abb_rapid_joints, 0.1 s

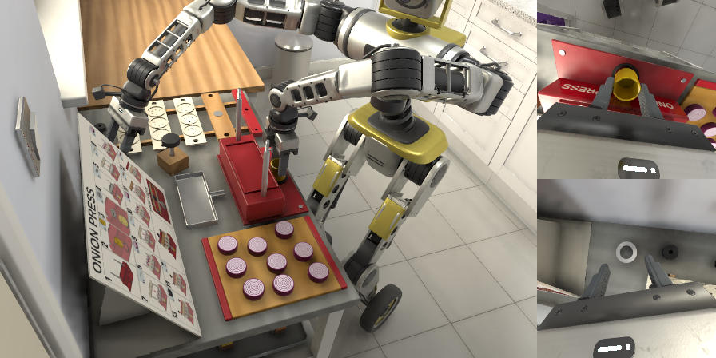R joints 100 46 -125 65 -84 41 25, 639 -386 75, 50 -3 -86, -7 -100 0, 62. L joints 112 -11 -122 93 -65 55 -114, 338 -93 56, -1 0 -100, 41 91 0, 43. Torso joints 372. Base. Camera 990 495 801, -54 -51 -67, -73 68 6
T_ROB_R: MoveAbsJ [100.3,46.0,-124.8,65.5,-84.4,40.6,25.4], vmax, fine, tool0;
T_ROB_R: g_MoveTo 61.6;
T_ROB_L: MoveAbsJ [111.8,-11.3,-122.2,92.8,-65.3,55.0,-114.1], vmax, fine, tool0;
T_ROB_L: g_MoveTo 43.3;
Set_torso [371.9];
Set_base [0.0,0.0,0.0];

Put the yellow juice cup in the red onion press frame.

T_ROB_R: MoveAbsJ [100.3,46.0,-124.7,65.4,-84.3,40.6,25.2], vmax, fine, tool0;
T_ROB_L: MoveAbsJ [110.6,-11.5,-122.4,91.7,-65.1,55.3,-115.0], vmax, fine, tool0;
T_ROB_L: g_MoveTo 41.0;
